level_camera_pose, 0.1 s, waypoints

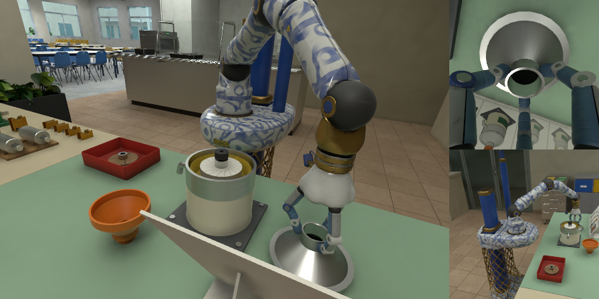R 189 333 348, 0 100 -1, 89 -1 -45, 46, tips 0 -30 146, 27 16 145, -27 16 145. Base. Camera 400, 2 42 91, 100 -4 0
R547583337500600499589499455046t500500500i500500500m500500500 B500500500

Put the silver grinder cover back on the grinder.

R547574337500600499589499455031t500524489i470482483m531482482
